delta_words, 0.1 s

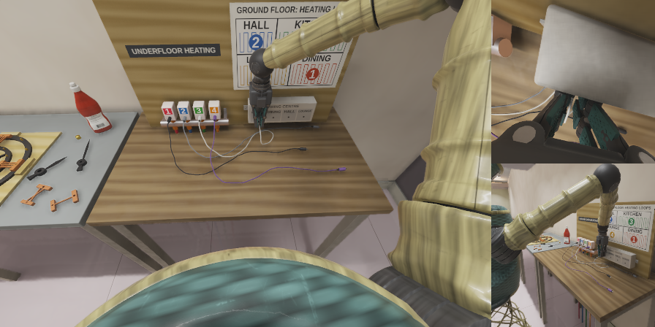R 55 507 673, 0 100 0, 100 0 5, 11. Base. Head -12 49. Camera 594, 0 76 65, 100 0 0

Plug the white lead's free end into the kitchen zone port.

R near 1 open 17 E501500
